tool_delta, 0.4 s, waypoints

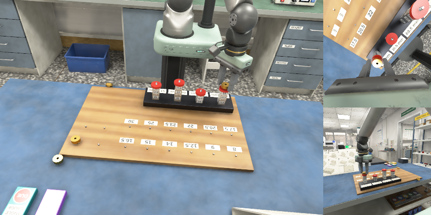R 237 461 672, 0 100 0, -59 0 80, 35. Base. Camera 579, 3 65 76, 100 -5 0

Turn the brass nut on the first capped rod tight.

R500500500500500500465 B500500500
